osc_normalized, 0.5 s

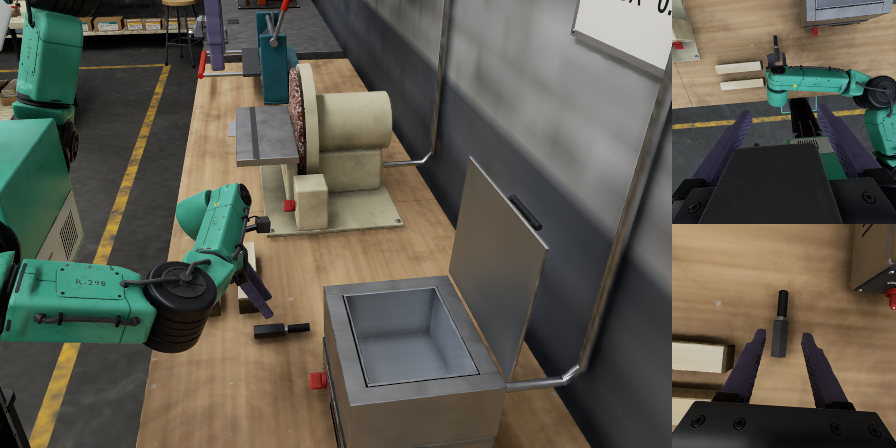R 416 139 87, 44 -1 -90, 0 -100 1, 43. L 374 114 571, 0 0 -100, 0 -100 0, 80. Camera 414 -746 792, 13 85 -52, 99 -15 0

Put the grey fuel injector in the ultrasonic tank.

[0.079, 0.024, -0.263, 0.001, 0.209, -0.002, -0.08, 0.000, 0.000, 0.000, 0.000, 0.000, 0.000, -1.00]
